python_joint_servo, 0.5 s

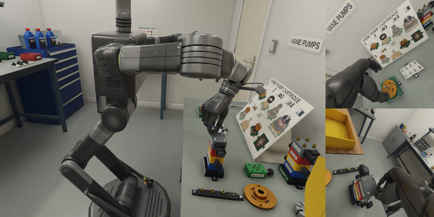R joints 105 34 -114 97 111 -108 -161, 391 -230 169, 0 0 -100, -77 -64 0, 7, tips 15 32 124, 15 63 125, 7 43 74, -10 40 66, -22 39 60. L joints 94 58 -82 132 62 -85 73, 414 190 247, 0 0 -100, -100 2 0, 72, tips 15 -3 125, 23 -90 126, 6 -91 126, -10 -40 66, -22 -39 59. Torso joints 316. Base. Camera 245 -865 530, -7 91 -41, 99 9 4
right.servo_j([1.825, 0.593, -1.988, 1.685, 1.945, -1.876, -2.810])
right.gripper.move(0.007)
right.move_thumb(0.015, 0.032, 0.124)
right.move_index(0.015, 0.063, 0.125)
right.move_middle(0.007, 0.043, 0.074)
right.move_ring(-0.010, 0.040, 0.066)
right.move_little(-0.022, 0.039, 0.060)
left.servo_j([1.632, 1.012, -1.432, 2.302, 1.077, -1.488, 1.272])
left.gripper.move(0.072)
left.move_thumb(0.015, -0.003, 0.125)
left.move_index(0.023, -0.090, 0.126)
left.move_middle(0.006, -0.091, 0.126)
left.move_ring(-0.010, -0.040, 0.066)
left.move_little(-0.022, -0.039, 0.059)
torso.move(0.316)
base.move(0.000, 0.000, 0.000)

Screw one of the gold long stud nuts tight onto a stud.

right.servo_j([1.830, 0.591, -1.987, 1.688, 1.948, -1.883, -2.798])
right.gripper.move(0.000)
right.move_thumb(0.015, 0.036, 0.125)
right.move_index(0.015, 0.058, 0.125)
left.gripper.move(0.073)
left.move_thumb(0.015, -0.002, 0.125)
left.move_index(0.023, -0.091, 0.126)
left.move_little(-0.021, -0.039, 0.059)
